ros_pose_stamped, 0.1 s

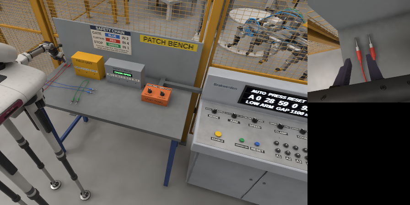R 892 310 966, 42 1 -91, 1 -100 0, 34. Base. Camera -384 -934 1994, 69 18 -70, 29 -96 4
pose: {position: {x: 0.8917, y: 0.3100, z: 0.9660}, orientation: {x: -0.977, y: -0.006, z: -0.213, w: 0.003}}
gripper: {position: 0.0338}
base: {forward: 0.0000, left: 0.0000, turn_left: 0.000}

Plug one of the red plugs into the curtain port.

pose: {position: {x: 0.9001, y: 0.3110, z: 0.9519}, orientation: {x: -0.977, y: -0.006, z: -0.214, w: 0.003}}
base: {forward: 0.0001, left: 0.0001, turn_left: 0.001}
